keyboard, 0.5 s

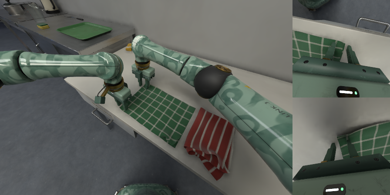R -14 381 409, 2 100 -2, 80 -3 -60, 36. L -114 381 271, 3 100 -2, -80 3 60, 36. Base. Head 0 50. Camera 1195, 0 77 64, 100 0 0

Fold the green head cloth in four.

R> a1 r1 x6 L> r1 x6
